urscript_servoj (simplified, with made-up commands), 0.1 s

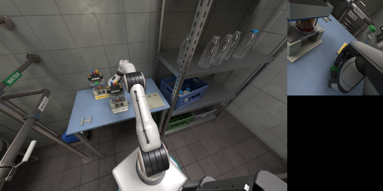R joints 23 52 57 6 98 -142, 711 -143 805, 0 0 -100, 18 98 0, 11, tips 24 42 155, 25 87 157, 9 62 105, -14 57 94, -31 55 84. Torso joints 391. Base. Camera 5 102 1461, 54 -46 -70, -65 -76 0
servoj([0.4048, 0.9092, 1.0017, 0.1077, 1.7129, -2.4709])
rq_move(235)
set_thumb([0.024, 0.042, 0.155])
set_index([0.025, 0.087, 0.157])
set_middle([0.009, 0.062, 0.105])
set_ring([-0.014, 0.057, 0.094])
set_little([-0.031, 0.055, 0.084])
set_torso([0.391])
set_base([0.000, 0.000, 0.0000])

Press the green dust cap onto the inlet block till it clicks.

servoj([0.4049, 0.9096, 1.0023, 0.1079, 1.7120, -2.4712])
rq_move(242)
set_thumb([0.024, 0.045, 0.154])
set_index([0.025, 0.084, 0.155])
set_middle([0.009, 0.062, 0.100])
set_ring([-0.014, 0.057, 0.090])
set_little([-0.030, 0.056, 0.080])
